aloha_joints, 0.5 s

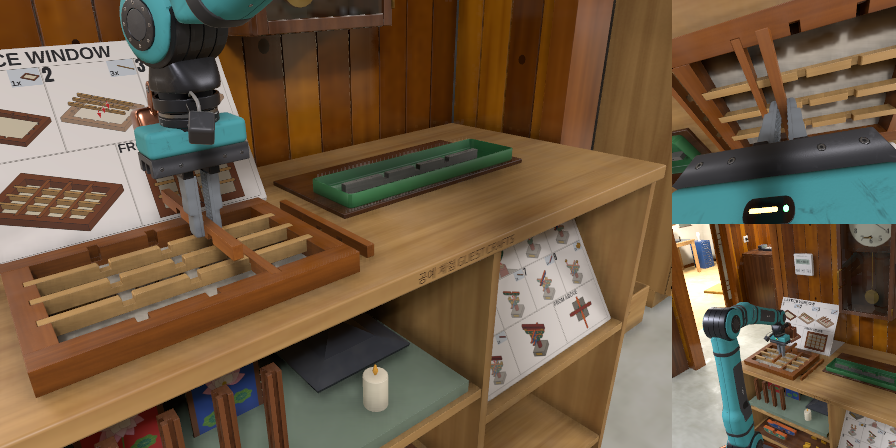R joints -39 -3 119 -1 63 19, 481 333 73, 2 0 -100, -35 94 -1, 11. Camera -112 325 307, 89 -23 -39, -26 -96 -4
[-0.677, -0.048, 2.069, -0.018, 1.100, 0.325, 0.10]

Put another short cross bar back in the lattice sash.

[-0.729, -0.018, 2.080, -0.010, 1.054, 0.373, 0.00]
